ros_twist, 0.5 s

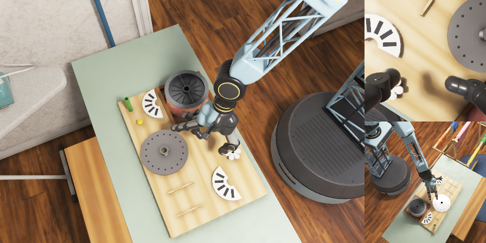R 748 -150 130, 26 11 -96, 42 -91 1, 59, tips 0 -46 173, 30 121 161, 0 36 163, -30 121 160. Camera 990 136 1076, -20 -38 -90, -85 52 -3

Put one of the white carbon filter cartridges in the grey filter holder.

twist: {linear: {x: 0.032, y: 0.119, z: -0.038}, angular: {x: -0.21, y: 0.23, z: 1.18}}
gripper: {position: 0.048}
thumb: {thumb_x: 0.000, thumb_y: 0.009, thumb_z: -0.006}
index: {index_x: 0.000, index_y: 0.000, index_z: 0.000}
middle: {middle_x: 0.000, middle_y: -0.008, middle_z: -0.003}
ring: {ring_x: 0.000, ring_y: -0.002, ring_z: 0.002}
